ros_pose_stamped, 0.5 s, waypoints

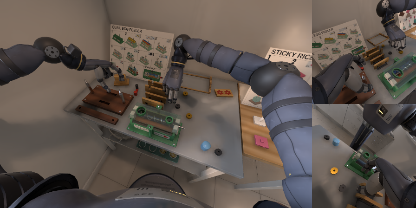R 500 -39 123, -1 -2 -100, -97 25 0, 47, tips 15 14 124, 23 76 126, 6 76 125, -10 40 66, -21 39 60. L 483 228 193, -17 -39 -91, -91 42 0, 64, tips 15 -7 124, 24 -86 125, 7 -86 126, -10 -40 66, -22 -39 59. Base. Head 6 52. Camera 125 8 541, 61 7 -79, 11 -99 0
right_pose: {position: {x: 0.4995, y: -0.0389, z: 0.1233}, orientation: {x: 0.612, y: -0.791, z: 0.006, w: 0.010}}
right_gripper: {position: 0.0471}
right_thumb: {thumb_x: 0.0148, thumb_y: 0.0140, thumb_z: 0.1245}
right_index: {index_x: 0.0234, index_y: 0.0762, index_z: 0.1255}
right_middle: {middle_x: 0.0064, middle_y: 0.0760, middle_z: 0.1253}
right_ring: {ring_x: -0.0099, ring_y: 0.0400, ring_z: 0.0661}
right_little: {little_x: -0.0210, little_y: 0.0390, little_z: 0.0597}
left_pose: {position: {x: 0.4834, y: 0.2283, z: 0.1927}, orientation: {x: 0.527, y: -0.822, z: 0.119, w: 0.182}}
left_gripper: {position: 0.0643}
left_thumb: {thumb_x: 0.0153, thumb_y: -0.0069, thumb_z: 0.1245}
left_index: {index_x: 0.0235, index_y: -0.0862, index_z: 0.1254}
left_middle: {middle_x: 0.0065, middle_y: -0.0864, middle_z: 0.1255}
left_ring: {ring_x: -0.0098, ring_y: -0.0403, ring_z: 0.0657}
left_little: {little_x: -0.0217, little_y: -0.0391, little_z: 0.0593}
base: {forward: 0.0000, left: 0.0000, turn_left: 0.000}
head: {pan: 0.109, tilt: 0.913}

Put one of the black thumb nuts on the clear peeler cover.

right_pose: {position: {x: 0.5274, y: -0.0727, z: 0.0886}, orientation: {x: 0.611, y: -0.791, z: 0.001, w: -0.002}}
right_gripper: {position: 0.0399}
right_thumb: {thumb_x: 0.0153, thumb_y: 0.0182, thumb_z: 0.1240}
right_index: {index_x: 0.0234, index_y: 0.0746, index_z: 0.1250}
right_middle: {middle_x: 0.0064, middle_y: 0.0747, middle_z: 0.1248}
right_ring: {ring_x: -0.0099, ring_y: 0.0402, ring_z: 0.0661}
right_little: {little_x: -0.0213, little_y: 0.0390, little_z: 0.0600}
left_pose: {position: {x: 0.4835, y: 0.2283, z: 0.1928}, orientation: {x: 0.527, y: -0.822, z: 0.119, w: 0.182}}
left_gripper: {position: 0.0646}
left_thumb: {thumb_x: 0.0145, thumb_y: -0.0071, thumb_z: 0.1245}
left_index: {index_x: 0.0235, index_y: -0.0864, index_z: 0.1257}
left_middle: {middle_x: 0.0066, middle_y: -0.0869, middle_z: 0.1256}
left_ring: {ring_x: -0.0099, ring_y: -0.0411, ring_z: 0.0650}
left_little: {little_x: -0.0213, little_y: -0.0395, little_z: 0.0590}
